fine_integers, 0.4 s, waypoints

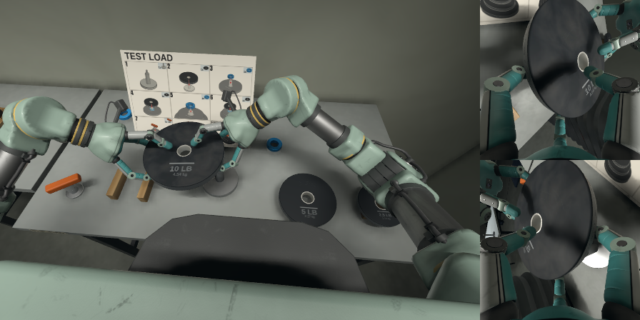R 432 115 165, -16 73 -66, 15 -65 -75, 84, tips 0 -50 146, 44 24 146, -44 24 146. L 400 249 167, 16 -73 -66, 15 -65 75, 84, tips 0 50 147, 44 -25 146, -43 -25 146. Base. Head 5 56. Camera 101 10 625, 55 4 -83, 8 -100 0
43209,11467,16507,-22829,-2535,1139,8413,0,-5011,14626,4364,2449,14630,-4364,2446,14630,39961,24894,16670,22851,2563,1039,8410,0,5034,14680,4371,-2457,14649,-4304,-2481,14650,0,0,0,803,9779

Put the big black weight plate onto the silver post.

44139,4660,16526,-22915,-2270,1027,7015,0,-4988,14603,3791,1030,14490,-4034,965,14421,40823,17770,16535,22922,2298,1027,6927,0,5024,14651,4159,-1162,14439,-3772,-816,14451,4,-7,0,809,9763
